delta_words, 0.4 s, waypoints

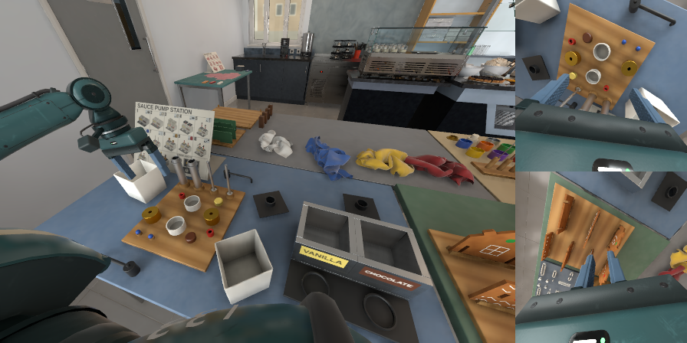R 569 167 147, 1 100 1, -37 0 93, 24. L -309 305 373, 22 97 -5, -96 23 14, 110. Base. Camera 520, 0 63 78, 100 0 0

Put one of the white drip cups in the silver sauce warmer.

R right 0 L right 43 up 9 away 20 tipaway 2 cw 7 tipleft 4 B500500500
